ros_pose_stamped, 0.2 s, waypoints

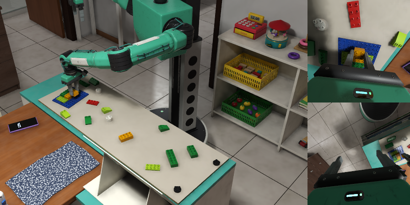R 404 -374 324, -1 0 -100, 0 100 0, 110. L 610 -2 66, 0 0 -100, 91 42 0, 31. Base. Camera 1081 1679 1224, -40 -70 -59, -86 51 -1
right_pose: {position: {x: 0.4037, y: -0.3738, z: 0.3241}, orientation: {x: 0.000, y: -1.000, z: -0.001, w: 0.005}}
right_gripper: {position: 0.1100}
left_pose: {position: {x: 0.6101, y: -0.0019, z: 0.0656}, orientation: {x: -0.541, y: -0.841, z: -0.002, w: 0.001}}
left_gripper: {position: 0.0306}
base: {forward: 0.0000, left: 0.0000, turn_left: 0.000}

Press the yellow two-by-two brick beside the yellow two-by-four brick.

right_pose: {position: {x: 0.4038, y: -0.3739, z: 0.3241}, orientation: {x: 0.000, y: -1.000, z: 0.000, w: 0.001}}
left_pose: {position: {x: 0.6101, y: -0.0019, z: 0.0616}, orientation: {x: -0.545, y: -0.838, z: 0.001, w: 0.004}}
left_gripper: {position: 0.0004}
base: {forward: 0.0003, left: -0.0008, turn_left: 0.000}
